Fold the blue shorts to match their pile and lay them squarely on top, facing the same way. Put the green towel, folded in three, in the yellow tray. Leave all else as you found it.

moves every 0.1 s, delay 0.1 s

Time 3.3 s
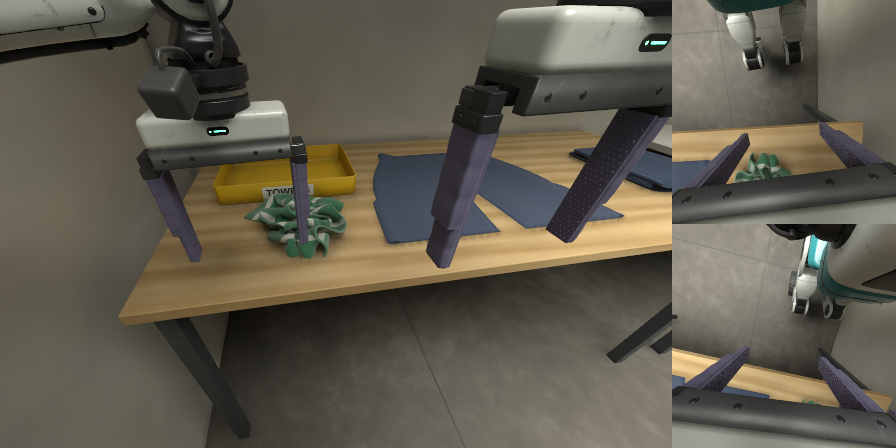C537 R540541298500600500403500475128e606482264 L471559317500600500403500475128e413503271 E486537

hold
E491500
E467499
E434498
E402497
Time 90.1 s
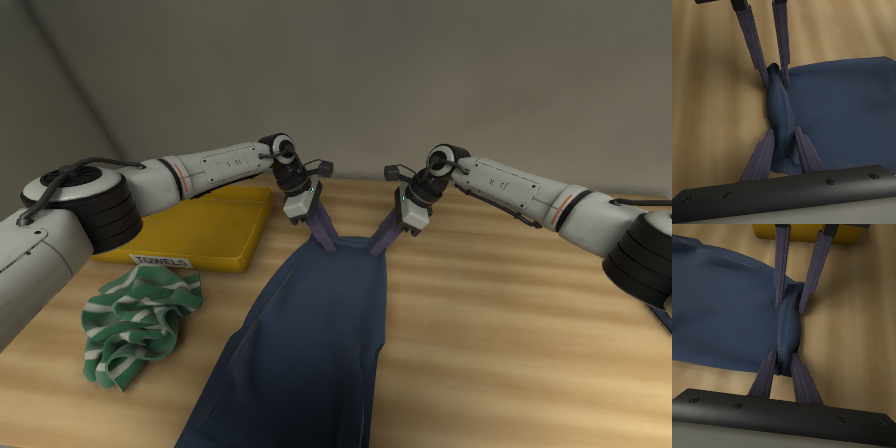C545 R523625358457590501514506599027e585552291 L498626361541590489486494401028e429549308 E506545

R500504495 L499503495500500500493
R500504496499500499490 L499503495500500500490
R500504495500500499490 L500503495499500500490
R501504496500500500493 L500503496499500500492
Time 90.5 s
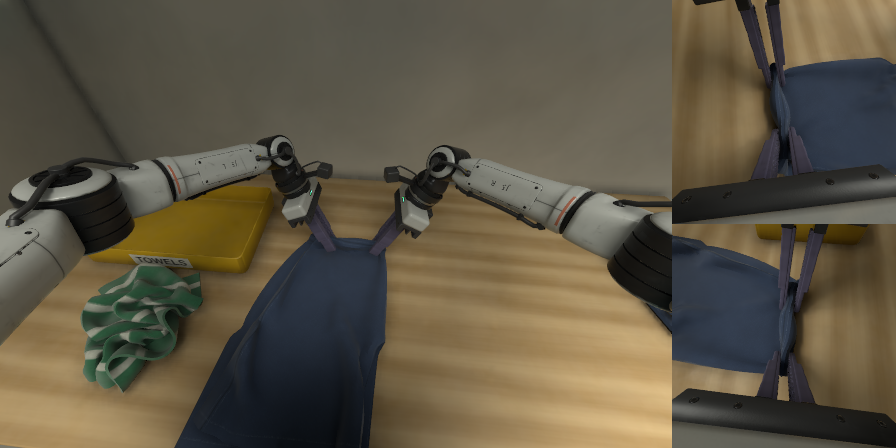C545 R523625356457590500514507599013e586552291 L498625359541590489486494401017e427549307 E506545

R501504497500500500493 L500503497500500501493
R500505498499500499495 L500503499500500501493
R500505499499500499495 L500504499499500500493
R501504499500500500495
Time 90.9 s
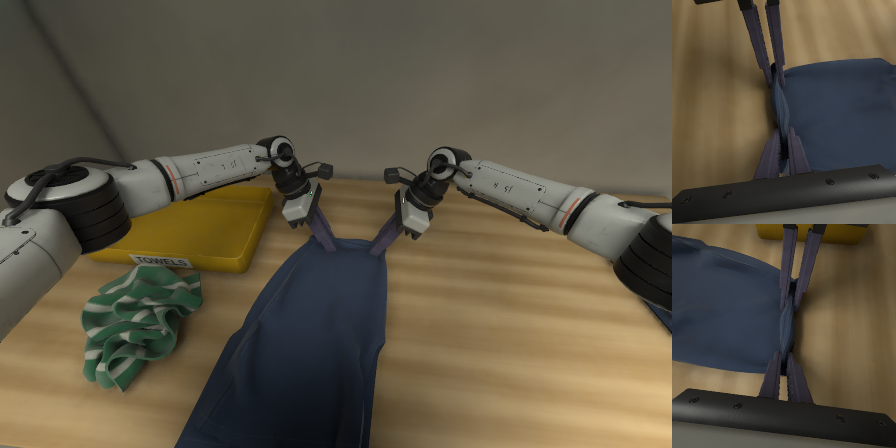C545 R523625355457590500514506599011e588552290 L498625358541591489486494401012e426549307 E506545

R501504499500500500500
hold
hold
R500499497500500499500 L499498498501500500500
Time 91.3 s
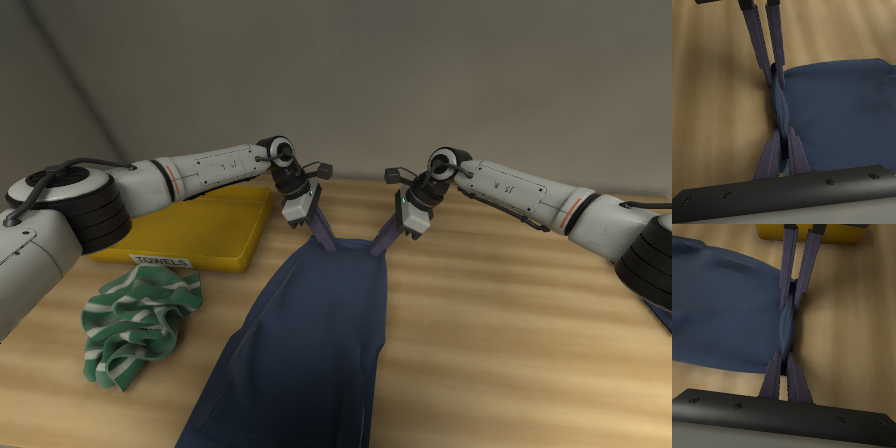C545 R523625355457590501514506599010e588552290 L498625358541590489486494401012e426549307 E506545

R500493495502499499500 L499492496502500500500
R499484493504499499500 L499483493503500500500
R499477492504500499500 L499477491505500500500
R499476490504500499500 L498476489505500500500
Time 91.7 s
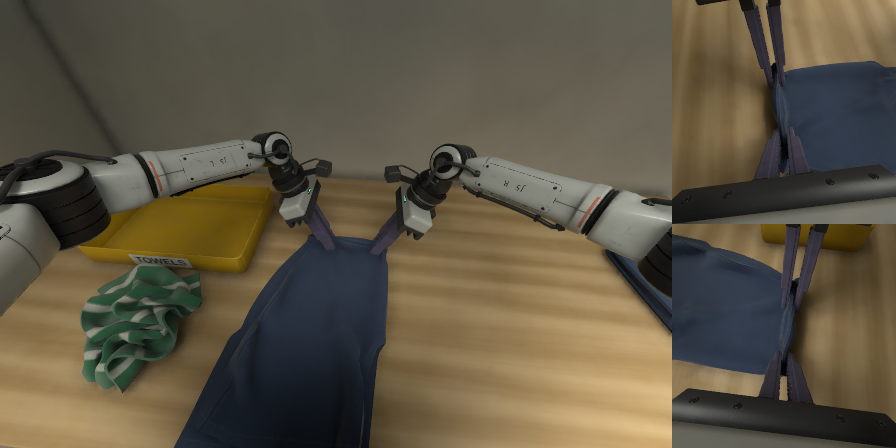C545 R523622353458591503513503599010e592550289 L498622356541591492486497401011e421546306 E506545

R499478488505499499500 L498477489505500499500
R498479487506499499500 L498478488505500499500
R498479487506500500500 L498479487505501499500
R498480486505500500500 L498480485506501499500
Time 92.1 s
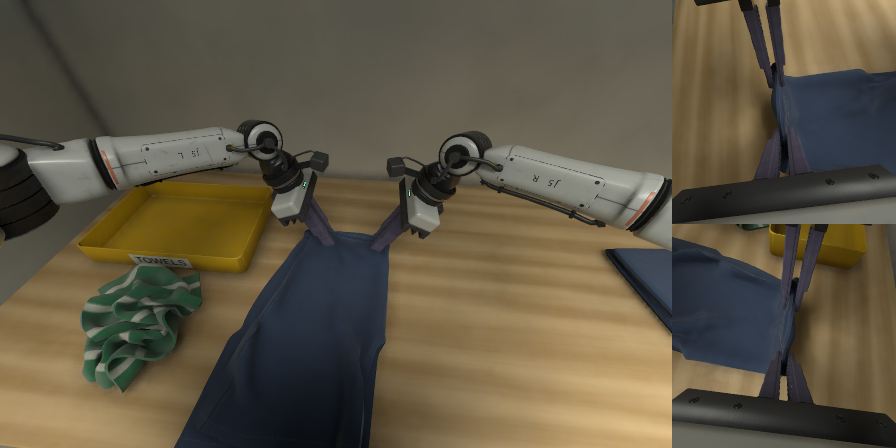C545 R522612348460591510513494599010e599544285 L497612351542591500487506401011e411540304 E506545

R498480485506500499500 L498480484506500499500
R498481483506500499500 L497481483505500499500
R498483483506500499500 L498482483505500499500
R498487486504500499500 L499486485504500499500
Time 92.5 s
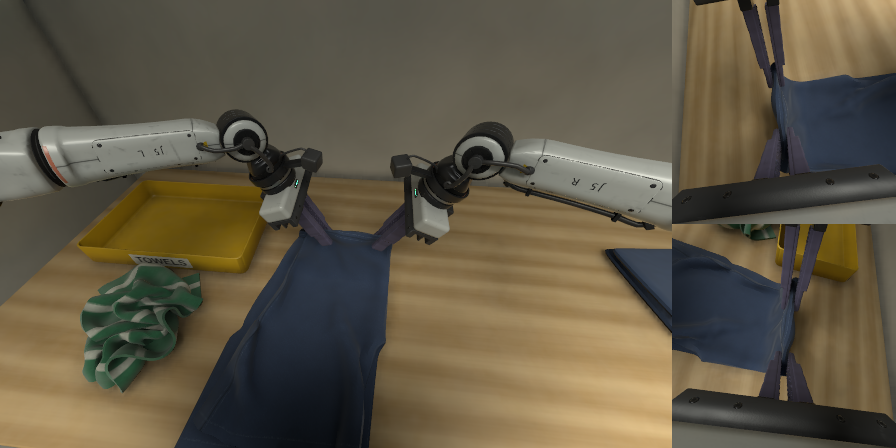C545 R521602340461590520513484598010e606539281 L496602343543590509487516402011e403535300 E506545

R498490489503499500500 L499491489503500500500
R499495494 L499495495
hold
L500500500
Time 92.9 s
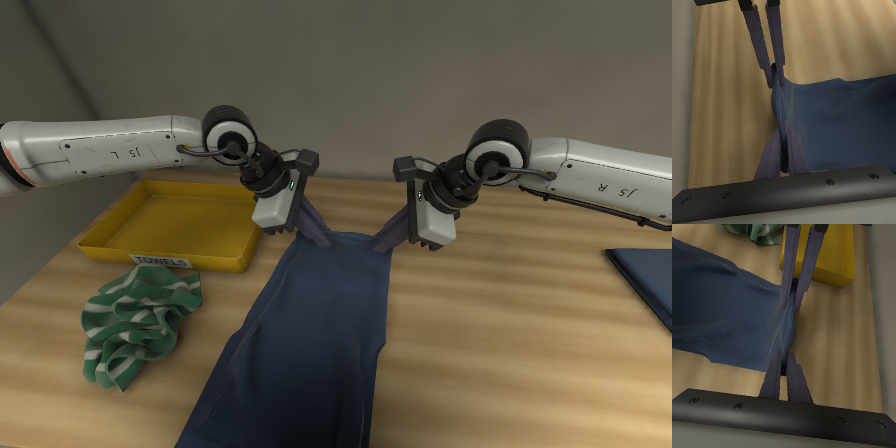C545 R520598336461589523513480597010e609537279 L495598339544589513487520403011e399532298 E506545

hold
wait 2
B497500500
B488500500
B474500500
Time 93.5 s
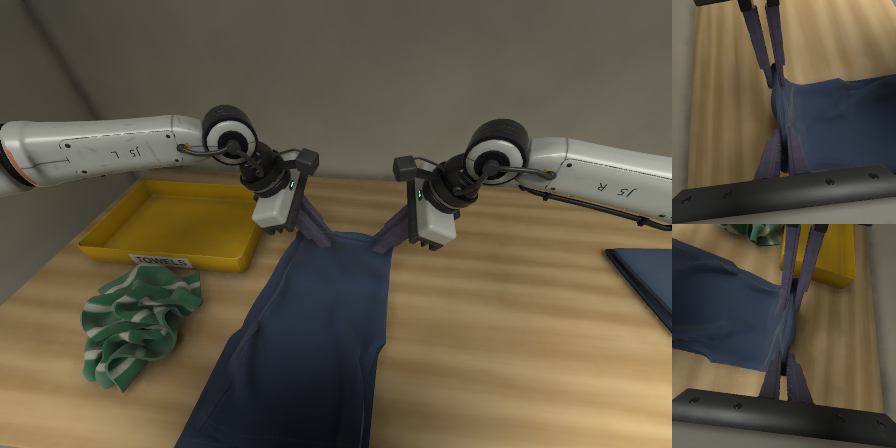C545 R520599336461589523513480597010e609537279 L495598339544589512487520403011e399532297 E506545

L500498498501500499500 B460500501
B449500501
B443500501
B442500501
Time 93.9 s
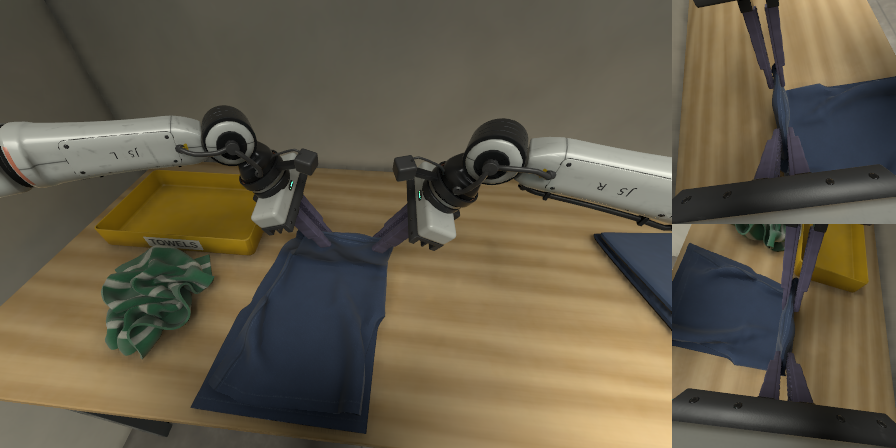C545 R520599336461589523512480597010e609537279 L495598339544589513487520403011e398533297 E506545

B444500501
B451500500
B460500500
L500501501 B473500501
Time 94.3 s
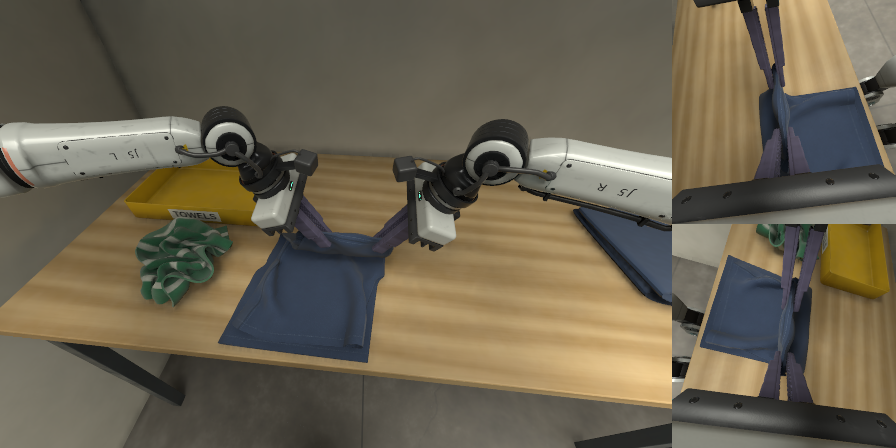C545 R520598336461589523513480597010e609537277 L495598339544589513487521403011e398533295 E506545

B487500501
hold
hold
hold
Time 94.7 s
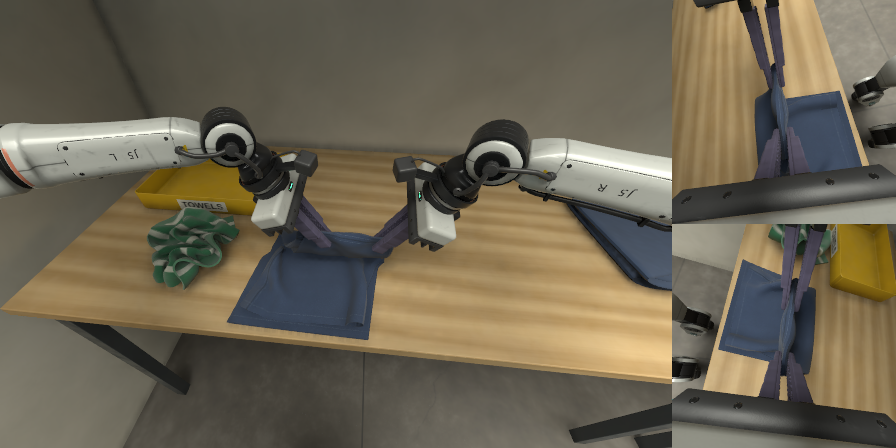C545 R520598336461589523513480597010e609537279 L495598339544589513487521403011e398533298 E506545

hold
hold
hold
hold
Le499509500
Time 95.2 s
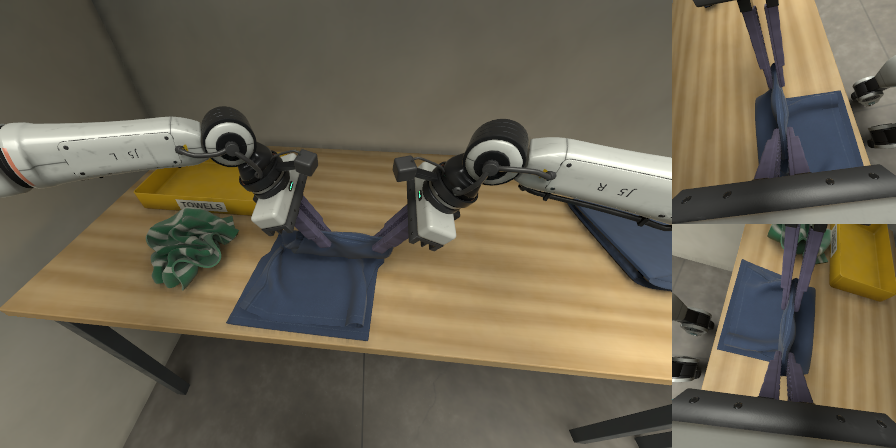C545 R520599336461589523513480597010e609537279 L495598339544589513487521403011e398533297 E506545

hold
Re500500501 Le500527499
Le500537498
Le503533498
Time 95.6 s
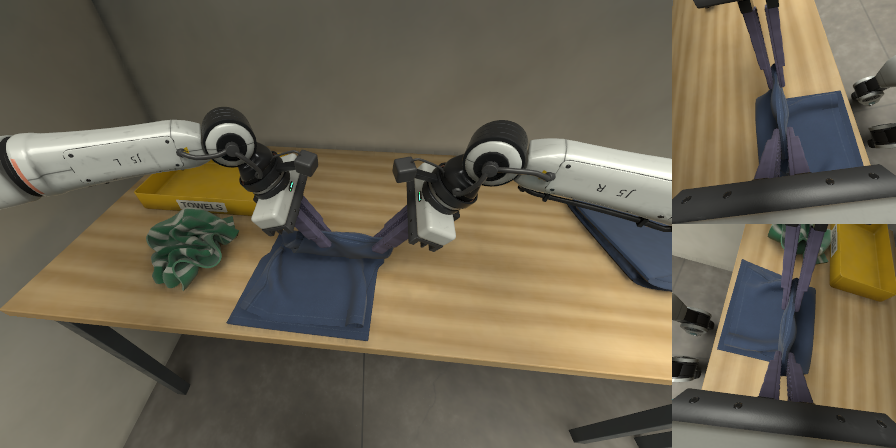C545 R520599336461589523513480597010e609537279 L495598339544589513486521403011e398539297 E506545

Le505529498
Le507529498
Le508529497
Le511529497
